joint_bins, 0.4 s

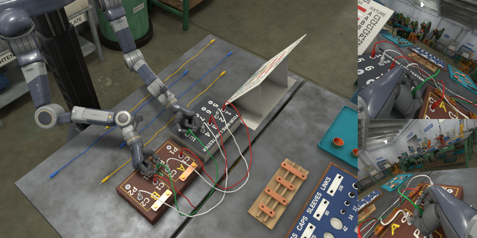R joints 20 45 -66 64 -28 -55 149, 730 -152 78, 83 31 -47, 38 -92 7, 1, tips 18 35 106, 19 57 107, 6 45 63, -10 43 55, -22 42 50. L joints -10 34 -12 67 -23 -35 102, 720 30 103, 64 -61 -47, -70 -71 -3, 1, tips 18 -35 106, 19 -57 107, 6 -45 62, -10 -44 55, -22 -42 50. Torso joints 554. Base. Camera 1149 -499 1058, -42 46 -78, 74 67 -1

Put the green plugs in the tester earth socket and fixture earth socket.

135 126 120 134 126 127 128 1 129 133 125 129 124 125 128 128 128 128 128 128 128 128 128 130 125 127 134 133 123 122 1 129 125 126 129 131 126 128 128 128 128 129 128 128 128 128 127 128 128 128
